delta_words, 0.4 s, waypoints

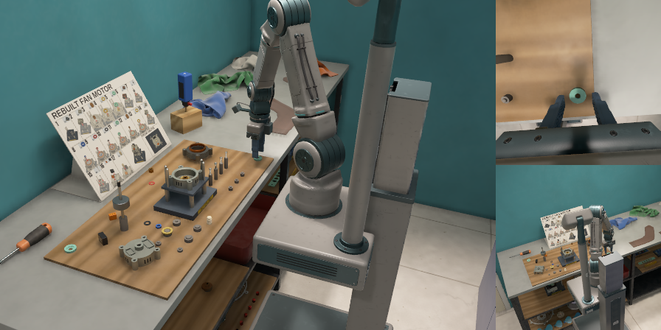R 53 787 1498, 0 100 -1, 38 1 93, 44. Base. Camera 827, 1 49 87, 100 -2 0

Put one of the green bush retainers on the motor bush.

R down 16 near 2 tipaway 1 B500500500
